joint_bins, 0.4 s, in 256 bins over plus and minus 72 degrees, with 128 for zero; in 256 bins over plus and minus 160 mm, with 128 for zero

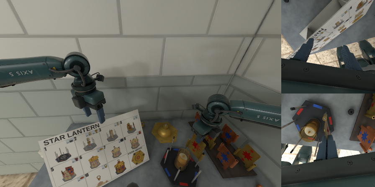R joints 95 71 -104 122 -93 81 31, 370 -296 195, 0 0 -100, 35 -94 0, 1. L joints 113 42 -100 110 -72 90 -145, 414 157 334, 0 1 -100, -52 -85 -1, 68. Torso joints 488. Base. Camera 119 -6 618, 85 -6 -53, -7 -100 0

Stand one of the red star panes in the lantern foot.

120 125 118 124 117 114 130 1 128 128 128 128 128 128 128 158 128 128 128 128
